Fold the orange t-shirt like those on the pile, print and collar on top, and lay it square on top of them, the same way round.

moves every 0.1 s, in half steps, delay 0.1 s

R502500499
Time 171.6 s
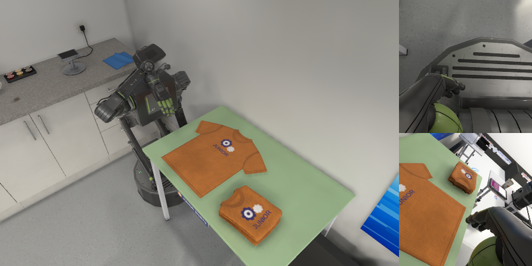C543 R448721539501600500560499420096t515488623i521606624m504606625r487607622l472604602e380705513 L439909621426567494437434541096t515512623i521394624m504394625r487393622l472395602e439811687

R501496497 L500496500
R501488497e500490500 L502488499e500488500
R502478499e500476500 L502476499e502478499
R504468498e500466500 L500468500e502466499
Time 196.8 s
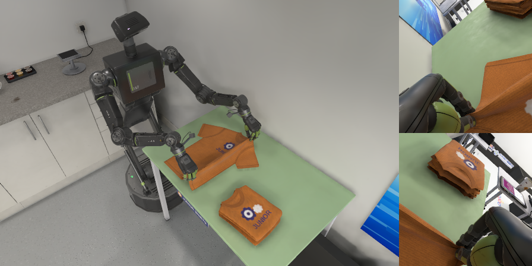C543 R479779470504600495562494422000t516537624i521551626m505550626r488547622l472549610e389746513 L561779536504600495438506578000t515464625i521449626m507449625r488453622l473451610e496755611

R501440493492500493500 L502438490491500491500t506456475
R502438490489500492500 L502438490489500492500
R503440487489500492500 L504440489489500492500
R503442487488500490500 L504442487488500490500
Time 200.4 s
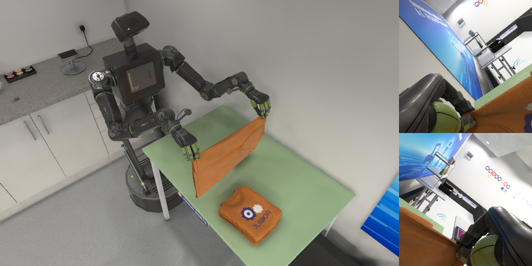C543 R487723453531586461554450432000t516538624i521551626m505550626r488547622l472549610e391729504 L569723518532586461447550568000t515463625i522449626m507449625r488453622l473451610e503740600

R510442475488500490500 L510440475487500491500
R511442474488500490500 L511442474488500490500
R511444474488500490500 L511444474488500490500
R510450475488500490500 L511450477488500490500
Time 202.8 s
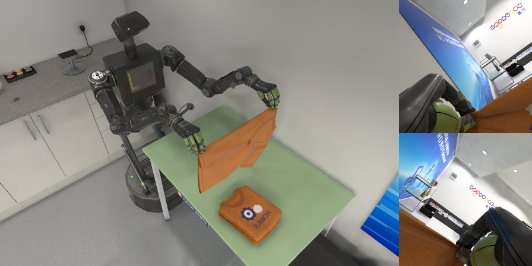C543 R494702442542575448547433442000t516538624i521551626m505550626r488547622l472549610e397718502 L576702507541574447454567558000t516463625i522449626m507449625r488453622l473451610e506729592

hold
hold
hold
hold
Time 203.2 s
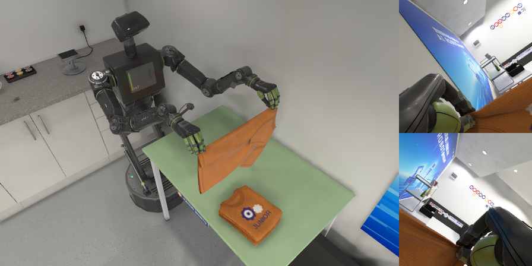C543 R494702442542575448547433442000t516538624i521551626m505550626r488547622l472549610e397717502 L576702507541574447454567558000t516463625i522449626m507449625r488453622l473451610e506729592

hold
hold
hold
hold
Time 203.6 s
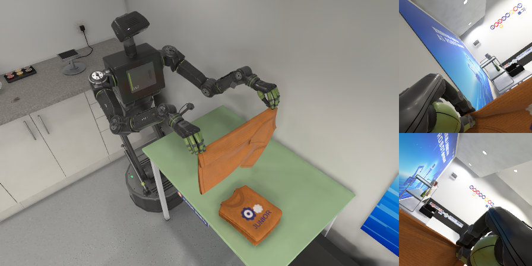C543 R494702442542575448547433442000t516538624i521551626m505550626r488547622l472549610e397717502 L576702507541574447454567558000t516463625i522449626m507449625r488453622l473451610e506729592

hold
hold
hold
hold
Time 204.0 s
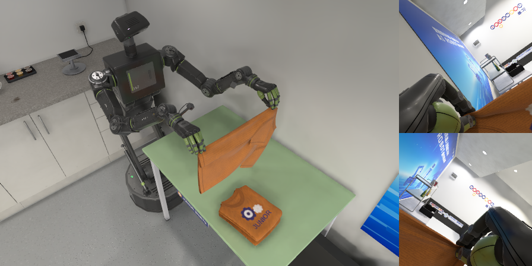C543 R494702442542575448547433442000t516538624i521551626m505550626r488547622l472549610e397717502 L576702507541574447454567558000t516463625i522449626m507449625r488453622l473451610e506729592

hold
R492500506 L492500506
R487504514502502499500 L488504513503498501500
R483508520503502501500 L485508519
R480512523 L482510522503500501500
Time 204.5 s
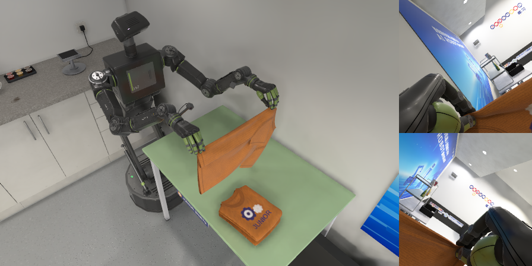C543 R493702443541575448546434441000t516538624i521551626m505550626r488547622l472549610e396719502 L575703508541575448454566559000t516463625i522449626m507449625r488453622l473451610e505730593

R478516527503500501500 L479516529504500503500
R475522531504500503500 L476520532504500503500
R472524534504500503500 L474526533504500503500
R472530537504500503500e475528499 L471530535504500503500
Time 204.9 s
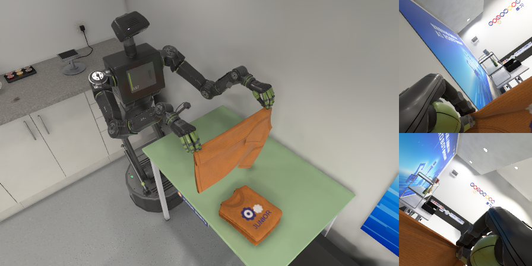C543 R489706449540576449547435440000t516538624i521551626m505550626r488547622l472549610e392724502 L571707514541576450453564560000t516463625i522449626m507449625r488453622l473451610e504736596

R472534537504500503500 L471532535504500503500
R471534535504500503500 L472532534504500503500e483536520
R472536534504500503500 L473534536504500503500
R474536533504500503500 L472536534504500503500
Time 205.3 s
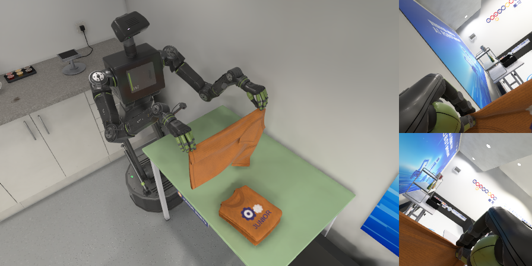C543 R483714457539578451548438438000t516538624i521551626m505550626r488547622l472549610e386731503 L565714522539578452451562561000t516463625i522449626m507449625r488453622l473451610e501745602

R474538533504500503500 L474536533504500503500
R472538534504500503500 L474536533504500503500
R472538534 L472538534504500503500
R474538533504500503500 L474536533
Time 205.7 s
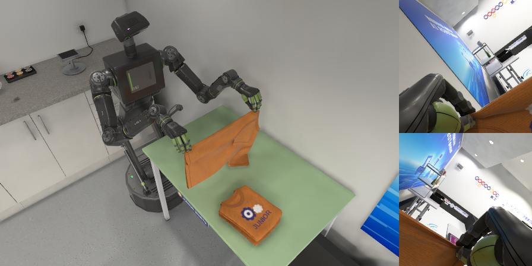C543 R477723464537580453549440437000t516538624i521551626m505550626r488547622l472549610e381739505 L560723529538580454450560563000t516463625i522449626m507449625r488453622l473451610e497753609

R474538533 L474536533502500504500
R474536533502500504500 L474536533504500503500
R474538533e473522509 L474538533
R474538533503500501500 L472536534503500501500
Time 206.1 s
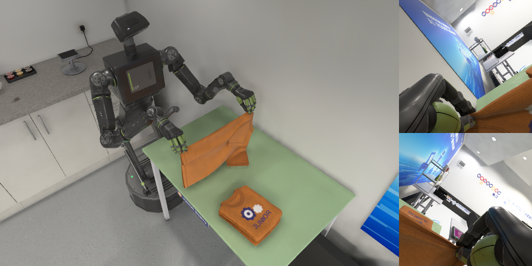C543 R472732472536582455550442436000t516538624i521551626m505550626r488547622l472549610e375745508 L554732537536582455449557564000t516463625i522449626m507449625r488453622l473451610e493759617

R472536534504500503500 L472536534504500503500
R473536536504500503500 L472536534
R474538533503500501500 L474536533502500504500
R474538533503500501500 L474536533
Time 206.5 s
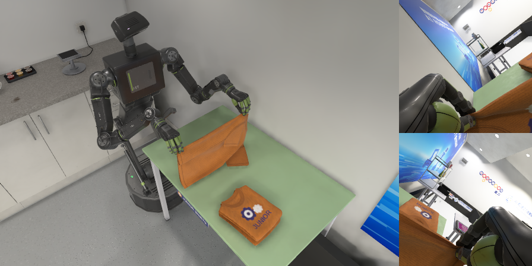C543 R467740479535583456551444435000t516538624i521551626m505550626r488547622l472549610e369751511 L549740544535583457448556565000t516463625i522449626m507449625r488453622l473451610e486765625

R474536533504500503500 L474536533503500501500
R474538533 L474536533
R474538533502500504500 L474536533504500503500
R474536533e471516517 L474536533
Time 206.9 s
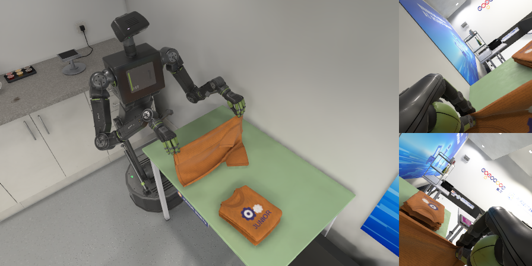C543 R461749487534584458552446434000t516538624i521551626m505550626r488547622l472549610e363756515 L543749551534584458447554566000t516463625i522449626m507449625r488453622l473451610e479770634

R476534532503500501500e471512514 L475534531503500501500
R478530527503500501500 L478530527503500501500
R482526522 L482526522
R485522519501500502500 L485522519
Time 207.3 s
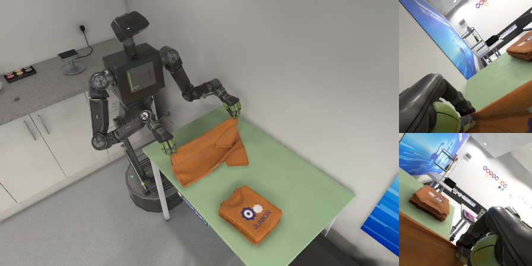C543 R456757493533585459552448433000t516538624i521551626m505550626r488547622l472549610e357759519 L538757558533585460447552567000t516463625i522449626m507449625r488453622l473451610e472772642

R488516515 L488516515501500502500
R490510512 L490510512
R495506507 L495504507
hold
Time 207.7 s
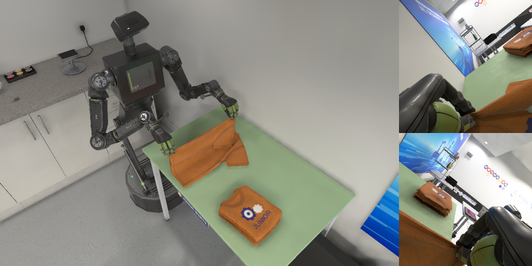C543 R454761497532586459553448433000t516538624i521551626m505550626r488547622l472549610e354761521 L536761561532586460446551567000t516463625i522449626m507449625r488453622l473451610e467773646

hold
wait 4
R498496501
hold
hold
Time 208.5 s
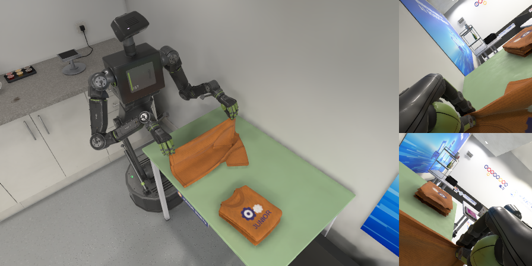C543 R454762497532586459553448433000t516538624i521551626m505550626r488547622l472549610e354761521 L536762562532586460446551567000t516463625i522449626m507449625r488453622l473451610e467773646

R498498501
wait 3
R493502508 L493502508
R486508516 L486508516
R479516524 L480514526
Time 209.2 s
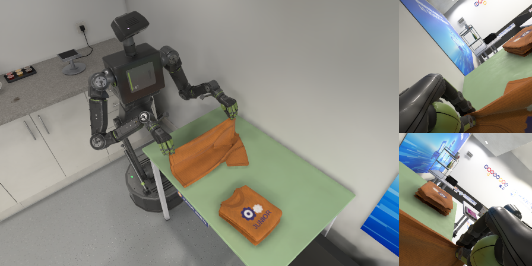C543 R453762498532586460553448433000t516538624i521551626m505550626r488547622l472549610e354762522 L535762563532586460446551567000t516463625i522449626m507449625r488453622l473451610e467773647

R475522531 L476520532500502500500e465502533
R472524534 L475524535
R472526537 L473528536
R473530536 L473530536
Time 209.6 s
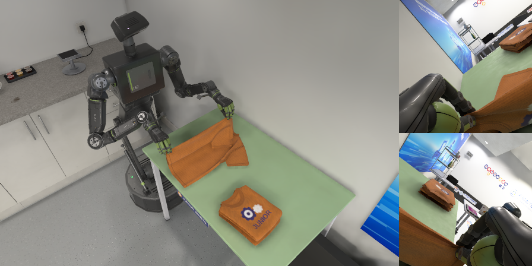C543 R448767505532586459553448433000t516538624i521551626m505550626r488547622l472549610e348764526 L530767569532586460447551567000t516463625i522449626m507449625r488453622l473451610e459773654

R472532534e465504520 L473530536
R474534533500498500500 L472532534
R474534533 L474534533499500498500
R476536532499500498500 L476536532
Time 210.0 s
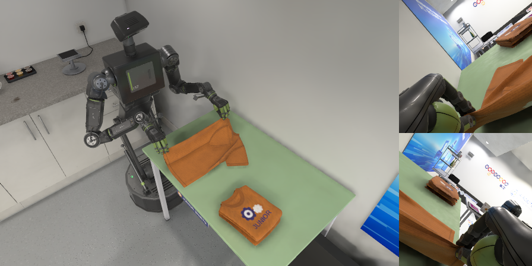C543 R442775512533585460553448433000t516538624i521551626m505550626r488547622l472549610e341766531 L524775577532586459447552567000t516463625i522449626m507449625r488453622l473451610e449771664

R476536532 L476538532499500498500
R477538530 L478538531
R477538530 L478538531
R478536527 L479536529
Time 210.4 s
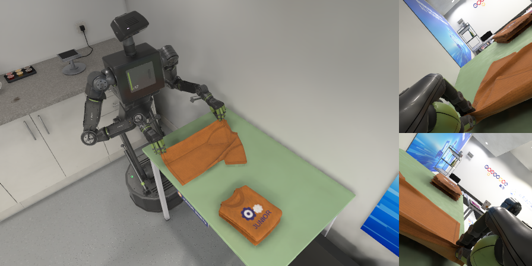C543 R437783519533585459553447434000t516538624i521551626m505550626r488547622l472549610e334767537 L519783584533585459447553567000t516463625i522449626m507449625r488453622l473451610e440767673

R480532523e480500514 L481532525
R485526519e487498509 L485526519
R491520513 L490518512
R496510505 L496508505
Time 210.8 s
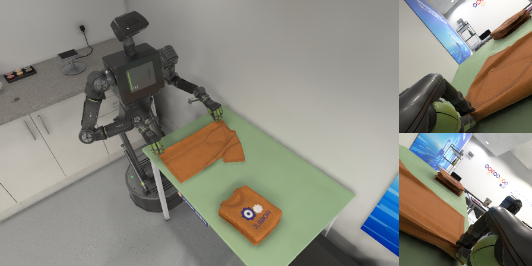C543 R433790524533585459553447434000t516538624i521551626m505550626r488547622l472549610e329767541 L515790589533585459447553567000t516463625i522449626m507449625r488453622l473451610e436762679

hold
hold
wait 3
R503500496 L503500496
hold
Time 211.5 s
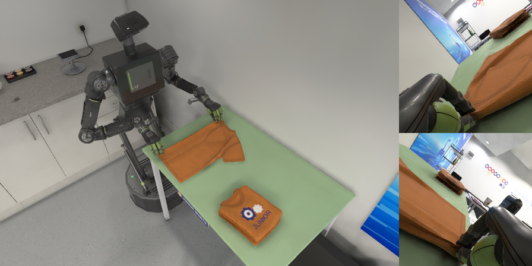C543 R433791525533585459553447434000t516538624i521551626m505550626r488547622l472549610e329767542 L515790590533585459447553567000t516463625i522449626m507449625r488453622l473451610e435761680

hold
hold
Rt504537479i497477488m500489493r500502500l500502500 Lt505461479i497523488m498511494r500498500l499498500
Rt502518492i499497498m499502497r499512501l498509501 Lt502481491i498506496m497498498r499488501l497489501
Rt499490500i500516501m498518500r499523501l498522501 Lt500508499i499485500m498483500r499478501l498477501
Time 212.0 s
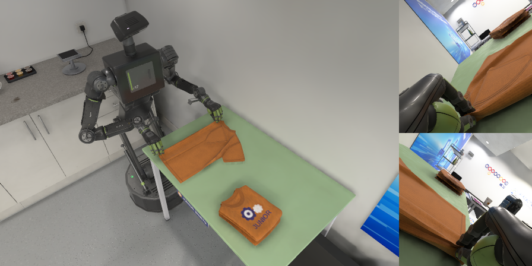C543 R433791524533585459553447434000t516538624i521552626m506550626r488548622l472549610e329767542 L515791589533585459447553567000t516463625i522449626m506449625r488453622l473451610e436761680

Rt498478501i499523500m497522501r499525501l500528500 Lt500521500i500479500m500478500r499476500l500475500
Rt498473501i499522498m498519499r501515499l502521499 Lt500525501i500480499m501481500r501484499
Rt499482500m499513499r501509498 Lt500517501i500484499m500487500r501490499
Rt500495500i500505499m499506499r501504499 Lt500506500i500493499m500494500r501495499l501495499
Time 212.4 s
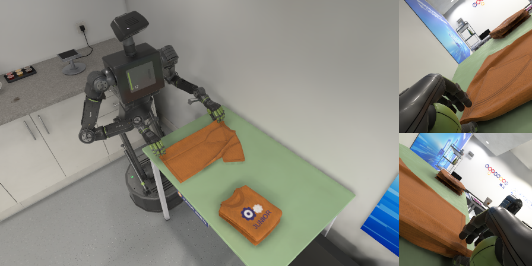C543 R433791524533585459553447434034t515522625i521572626m505571626r487572623l471575610e329767542 L515791589533585459447553567033t515478624i521430626m504429625r487429622l471426610e436761680

Rm500502500 Li500498500m500498500
Ri500499500r500502500
Ri500499500
hold
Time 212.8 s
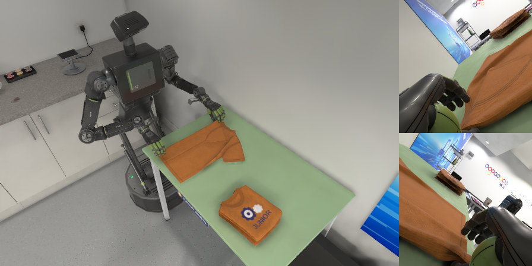C543 R433791524533585459553447434044t515517625i521577625m504576625r488577622l472578610e329767542 L515791589533585459447553567043t515482624i521424625m504424625r488424621l472421609e436761680

hold
R500498500 L500498500
R500496500
R498496501 L500496500
R498494501 L498494501
R496492502 L496490502
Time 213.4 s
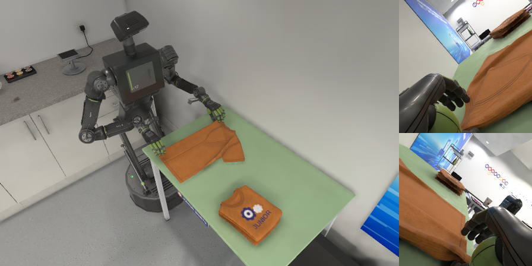C543 R433790525533585459553447434044t515517625i521576625m504576625r488577622l472578610e329767542 L515790590533585459447553567044t515483624i521424625m504424625r488424621l472421609e436761680

R496490505 L496488505t500499500
R495486507 L495484507
R493480508 L495480507
R495474507 L494474505
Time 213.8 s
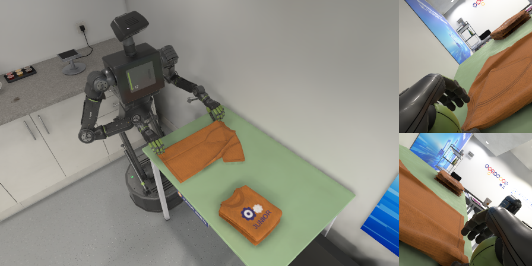C543 R432788526533585459553447434044t515517625i521576625m504576625r488577622l472578610e328767542 L514788591533585459447553567044t515483624i521424625m504424625r488424621l472421609e435760682

R496468505 L496466505
R500462500 L500462500
R504462494503500501500 L503462492504500503500
R509460487505500504500e527504482 L509460482507500505500
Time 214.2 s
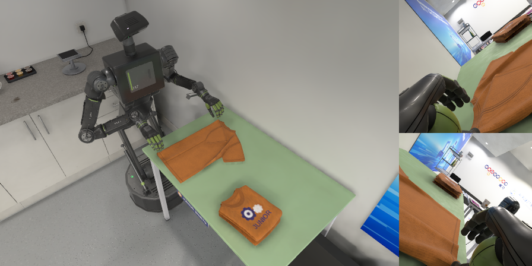C543 R431781527533585459553447434044t515517625i521576625m504576625r488577622l472578610e329767542 L514781592533585459447553567044t515482624i521424625m504424625r488424621l472421609e434759682

R514456479508502507500e541506475 L514454475508500507500
R519454472512502510500 L519454468511500508500
R525458465512500510500 L523456461513500509500
R527464461512500510500 L527462455513500512500
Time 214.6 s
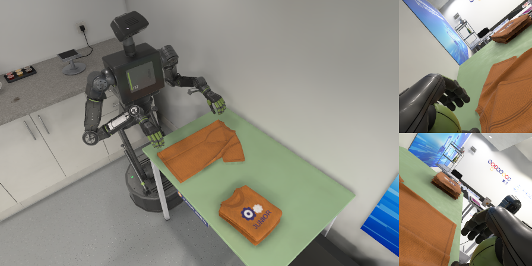C543 R434772523529589464555454430044t515517625i521576625m504576625r488577622l472578610e337768538 L516772588529589464445546570044t515482624i521424625m504424625r488424621l472421609e443765675

R530470458512500510500 L527468452512500510500e594520434
R531476455512500510500 L527474452512500510500e589512432
R532482452512500510500 L529478452512500510500e585502434
R531486455511500508500 L528482454511500508500e577496439
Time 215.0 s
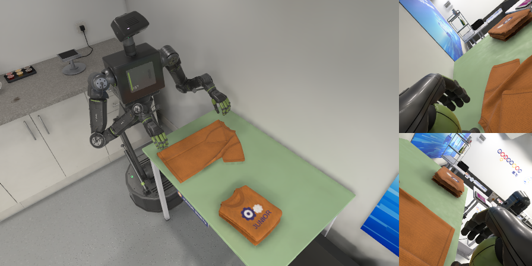C543 R440766515521594472558465426044t515517625i521576625m504576625r488577622l472578610e350767531 L522765578521594473442535574043t515482624i521424625m504424625r488424621l472421609e463770661

R526490462510500506500 L523488461510500506500
R516494474506500504500 L515492472506500504500
L505494488
R497498499500500500500
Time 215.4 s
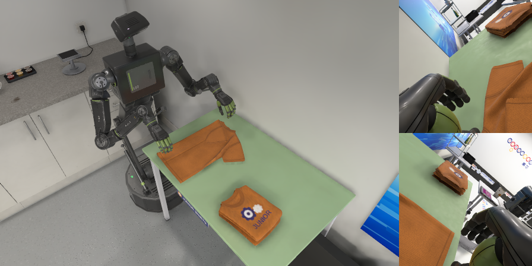C543 R446764507516597480560474424044t515517625i521576625m504576625r488577622l472578610e359764526 L528763570516597480440526576043t515482624i521424625m504424625r488424621l472421609e477769650

hold
hold
hold
hold
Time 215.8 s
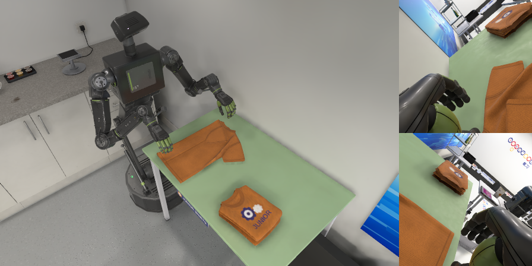C543 R446764507516597480560474424044t515517625i521576625m504576625r488577622l472578610e359764525 L528763570517597480440526576043t515482624i521424625m504424625r488424621l472421609e477769650

R496498502 L496498500
hold
hold
hold
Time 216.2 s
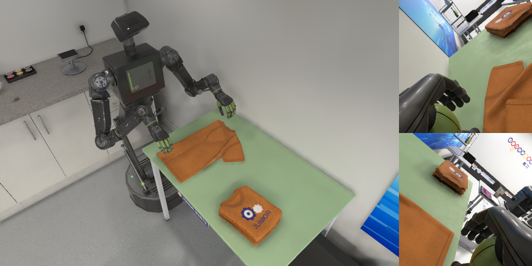C543 R446764507516597480560474424044t515517625i521576625m504576625r488577622l472578610e359764525 L527763569517597480440526576043t515482624i521424625m504424625r488424621l472421609e477769650

R502500495t500506499i500496500m500496500r500495500l500497500 L501498488501500502500t500495500i500504500m500504500r500504500l500505500
R507502487503500501500 L505498475m500505500
R513504478504502503500i500496500m500496500r500495500l500497500 L509500460504502503500i500504500r500504500l500505500
R519506470505502504500t500503500i500496500m500496500r500496500l500497500 L512502449505502502500t500497500i500501500m500501500r500503500l500503500
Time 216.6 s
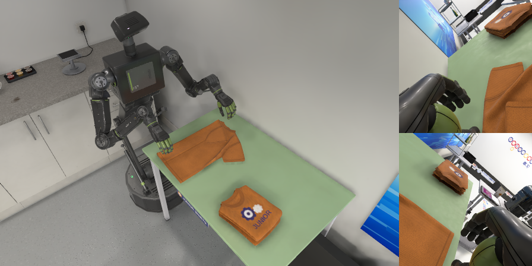C543 R447765505516597481560475424037t515521624i521574625m504573625r488573622l472576610e360764525 L528763567516597480440525576037t515479624i521427625m504427625r488426621l472425609e478769647

R522510469507502505500t500499500i500501500m500501500l500496500 L517504440506502504500t501486497i500507499m500503499
R523514466507502505500t501509498i500495499m500498499e520488486 L517506435505502504500t500495499i500502500m500501500
R521516467506502504500t500501500i500498500m500498500e517486485 L516510434505502504500t501486497i500508499m500505499
R519518468506502504500t501511498i500494499m500496500 L516512434505502504500t499507502i500498501m500500501
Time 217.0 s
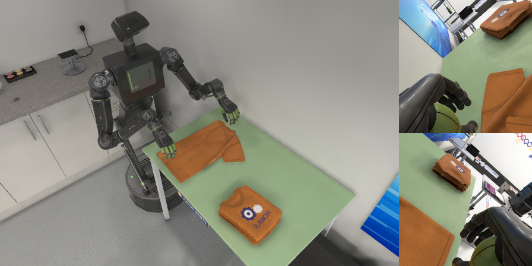C543 R452767498511598485559481422033t515524624i521571625m504572625r488570622l472572610e365762523 L532765554512598484441520578024t516469623i521432625m504430625r488429621l472427609e485767636

R519522468506500504500t502521494i500489498m500494499 L516516434505500504500
R520524469507500505500t500502500i500499500m499500500 L517520435506500504500
R519526472507502505500t499491503i500504502m500501501 L515524436506502504500
R519530475506502504500i500507502 L516526438507502505500t500501500
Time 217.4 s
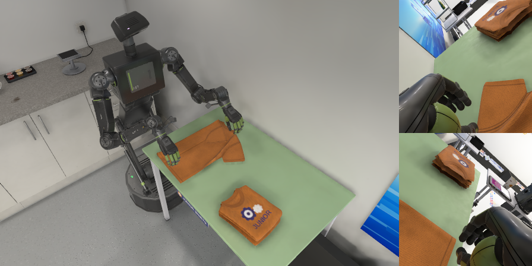C543 R457773491507599490560488421009t517540620i521562624m504566624r488570622l472572610e369760521 L536769539508599489441514579030t515475625i521431626m504430625r488429621l472428609e489763622

R515532477505500504500t499491502 L517530440507500505500
R512534480505500504500 L515534445506500504500
R510538484506500504500 L511542452505500504500
R509540487506500504500 L512550458505500504500
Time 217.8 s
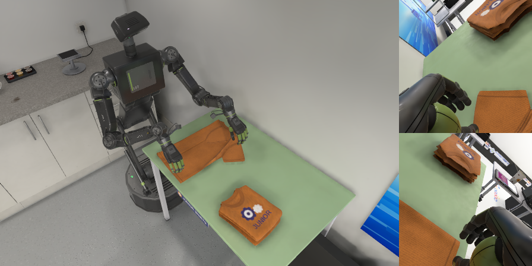C543 R461780486503600495559494420029t515525625i521569626m504569625r488570622l472572610e372759520 L540776526504600495441506580031t515476625i521430626m504430626r488429621l472428609e491759610

R508536489504500503500 L510550466505500504500
R504532491504500503500 L506546472504500503500
R502526495 L503536480503500501500
R501516497 L503524487
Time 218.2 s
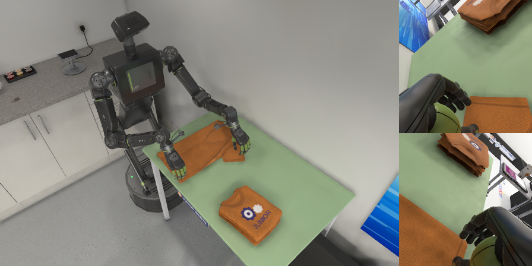C543 R463789484500600499560499420029t515525624i521569626m504569625r488570622l472572610e374759521 L542788518500600499441501581031t515476625i521430626m504430626r488429621l472428609e491755603

R500508500500500500500 L499510494500500500500
hold
hold
L499498503
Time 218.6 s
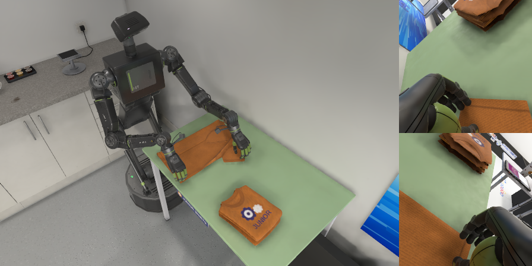C543 R463792483500600500560500420029t515525624i521569626m504569625r488570622l472572610e375759522 L543791516500600500441500581031t515476625i521430626m504430626r488429621l472428609e490754601

hold
hold
R496496502 L499496503
R497496504
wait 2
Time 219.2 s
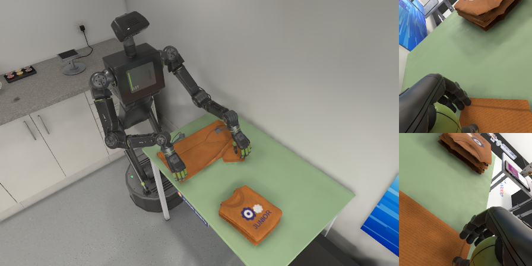C543 R463792483500600500559500420029t515525624i521569626m504569625r488570622l472572610e375759522 L543791516500600500441500581031t515476625i521430626m504430626r488429621l472428609e491754601

hold
R500500500 L498500501
R501508497 L500508500
R499512498 L499514498
R498512501 L499512498
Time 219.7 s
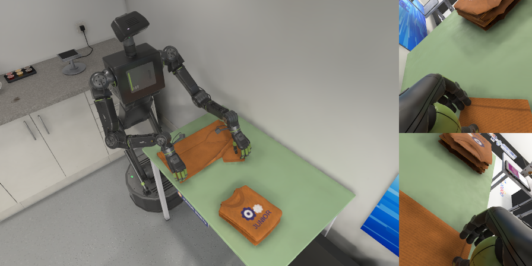C543 R463793483500600500559500420029t515525624i521569626m504569625r488570622l472572610e375759522 L543792516500600500441500581031t515476625i521430626m504430626r488429621l472428609e490754601

R498510501 L498508501
R498508501 L497508504
R498508501 L497508504
Rm500501500 Lm499499500
